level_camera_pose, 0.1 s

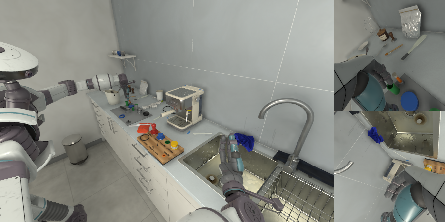R 219 370 465, 9 -70 70, 3 71 71, 36, tips 21 30 153, 34 86 155, 9 86 155. L -451 573 1496, 0 100 -1, 37 -1 -93, 50, tips 21 -22 153, 34 -93 154, 9 -94 155. Base. Camera 696, -2 45 89, 100 5 0
R555593366509430570503571571036t500500500i500500500m500500500 L387643624500600499537499407050t500500500i500500500m500500500 B500500500

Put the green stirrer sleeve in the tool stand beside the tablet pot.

R555593366510430570503571570036 L382648633499600500546500411051t499501500i500500501
